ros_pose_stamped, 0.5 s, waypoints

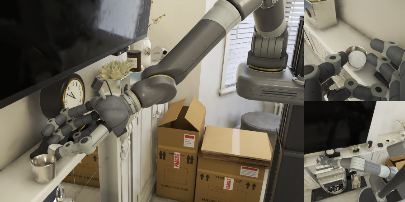R 548 705 1165, 65 65 -40, 71 -70 1, 34, tips 0 -24 176, 30 37 179, 0 33 180, -30 -25 119. Camera 195 1231 1504, 24 -90 -35, -96 -27 2
pose: {position: {x: 0.5479, y: 0.7050, z: 1.1655}, orientation: {x: -0.769, y: -0.326, z: -0.509, w: 0.207}}
gripper: {position: 0.0337}
thumb: {thumb_x: 0.0000, thumb_y: -0.0238, thumb_z: 0.1756}
index: {index_x: 0.0303, index_y: 0.0371, index_z: 0.1785}
middle: {middle_x: 0.0000, middle_y: 0.0333, middle_z: 0.1805}
ring: {ring_x: -0.0303, ring_y: -0.0251, ring_z: 0.1191}

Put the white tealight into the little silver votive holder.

pose: {position: {x: 0.5692, y: 0.7262, z: 1.1592}, orientation: {x: -0.768, y: -0.324, z: -0.511, w: 0.209}}
gripper: {position: 0.0191}
thumb: {thumb_x: 0.0000, thumb_y: -0.0203, thumb_z: 0.1748}
index: {index_x: 0.0303, index_y: 0.0368, index_z: 0.1785}
middle: {middle_x: 0.0000, middle_y: 0.0280, middle_z: 0.1798}
ring: {ring_x: -0.0303, ring_y: -0.0251, ring_z: 0.1198}
